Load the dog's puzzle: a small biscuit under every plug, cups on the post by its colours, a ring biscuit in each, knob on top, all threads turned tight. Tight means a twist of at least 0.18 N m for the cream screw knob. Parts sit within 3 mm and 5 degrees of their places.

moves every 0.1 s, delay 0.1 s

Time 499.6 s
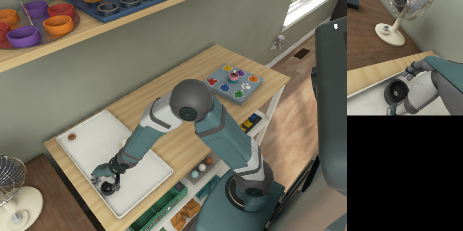C547 R429717360496600491406500533072t516502625i524589625m506589625e507592349

Rt500503500i500495500m500495500
Ri500495500m500495500
R500500500t500503500i500495500m500495500
Rt500503500i500495500m500495500
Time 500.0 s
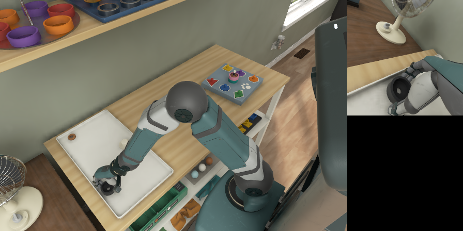C547 R429720360496600491406500533062t515505625i524582625m506583625e505593349

Rt500503500i500495500m500495500
Rt500503500i500495500m500495500
Rt500503500i500495500m500495500
Rt500499500i500501500m500495500
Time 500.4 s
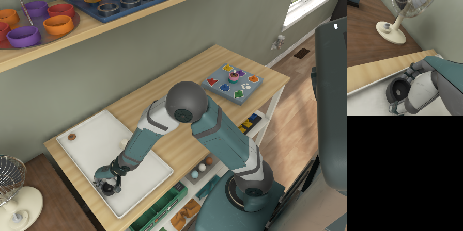C547 R429720360496599491406500533054t515508625i524576625m506577625e505593349

Rt500502500i500499500m500499500
Rt501508500i499498500m500499499
Rt501513499i499495499m500497498
Rt501511499
R501499501t500511499i500493499m500493499
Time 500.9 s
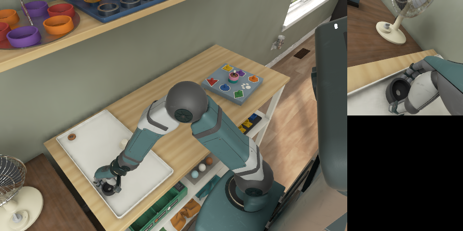C547 R429720360496599491406500533052t515509625i524576625m506576625e505593349

R505492507500502500500
R511485516500504500500
R520483527500507500500
R526485537500510500500
